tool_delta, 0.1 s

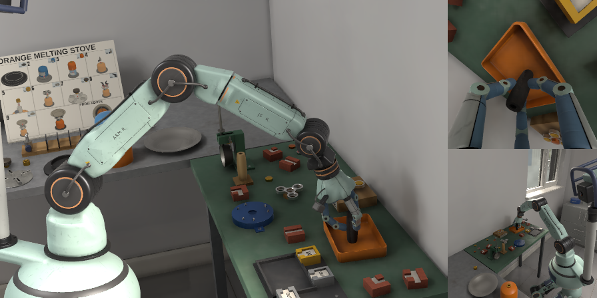R 227 995 1564, 34 94 -3, -42 18 89, 23, tips 0 -21 145, 17 9 145, -17 8 145. Base. Camera 1050, -4 44 90, 100 9 0

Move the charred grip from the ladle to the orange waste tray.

R501501502500500500485t500504499i497498499m504497499 B500500500
